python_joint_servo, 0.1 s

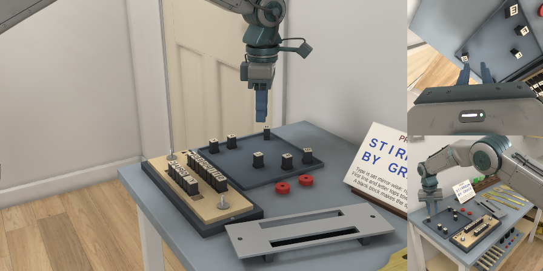R joints -19 60 -15 59 15 64 37, 714 142 75, -2 0 -100, -54 -84 1, 24. Torso joints 480. Base. Camera 283 -721 440, 30 87 -39, 94 -34 -5
arm.servo_j([-0.335, 1.053, -0.264, 1.024, 0.259, 1.110, 0.647])
arm.gripper.move(0.024)
torso.move(0.480)
base.move(0.000, 0.000, 0.000)

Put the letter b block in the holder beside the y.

arm.servo_j([-0.325, 1.138, -0.242, 0.869, 0.245, 1.162, 0.601])
